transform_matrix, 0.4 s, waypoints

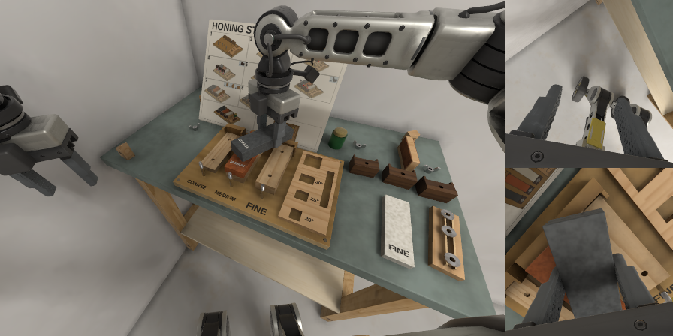R 474 -79 97, -1 -1 -100, -87 -49 1, 50. L 351 309 112, 0 0 -100, 26 -97 0, 58. Base. Head -5 48. Camera 119 -7 383, 66 -6 -75, -9 -100 0
right matrix: 0.494 -0.869 -0.006 0.474 -0.870 -0.494 -0.008 -0.079 0.004 0.009 -1.000 0.097; gripper: 0.050
left matrix: 0.966 0.257 0.004 0.351 0.257 -0.966 0.000 0.309 0.004 0.001 -1.000 0.112; gripper: 0.058
base: 0.000 0.000 0.000
head: -0.087 0.843

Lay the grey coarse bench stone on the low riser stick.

right matrix: 0.818 -0.576 0.002 0.514 -0.576 -0.818 0.000 0.014 0.001 -0.001 -1.000 0.094; gripper: 0.040
left matrix: 0.966 0.257 0.004 0.350 0.257 -0.966 -0.001 0.309 0.004 0.002 -1.000 0.112
